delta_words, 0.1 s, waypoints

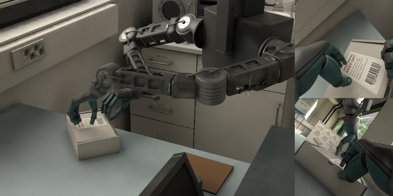R -153 783 1471, -54 70 -48, -51 -72 -47, 10, tips 15 31 124, 20 58 124, 5 52 122, -12 64 121. L -238 763 1396, -2 100 -7, 96 0 -29, 36, tips 15 -21 124, 21 -72 125, 4 -73 125, -12 -73 122. Base. Camera 859, 0 43 90, 100 1 0

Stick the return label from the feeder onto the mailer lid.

R right 25 down 5 cw 5 open 6t500500501i501505501m500509503r500500500 L left 8 away 6 cw 5 open 1t500501500i500499500m500500500 B500500500
